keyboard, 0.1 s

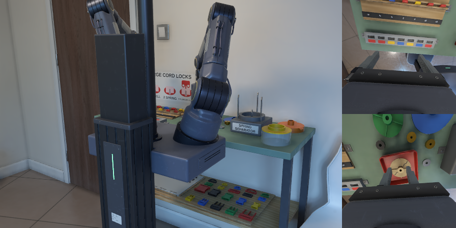R 150 363 1545, 0 100 0, 81 0 -58, 40. L -210 245 1687, 0 100 0, 81 0 -58, 110. Base. Camera 442, 0 24 97, 100 2 0

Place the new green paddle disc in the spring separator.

R> d10 r3 w20
